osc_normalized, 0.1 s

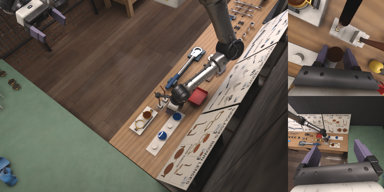R 568 -49 630, -14 85 -51, 98 21 7, 94. L 320 271 21, 13 -26 -96, -97 -25 -6, 46. Camera 804 602 1070, -37 -41 -84, -61 78 -11

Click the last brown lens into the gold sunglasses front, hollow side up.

[0.000, 0.000, 0.000, 0.000, 0.000, 0.000, -1.00, 0.000, 0.001, 0.023, 0.000, 0.000, 0.000, 0.11]
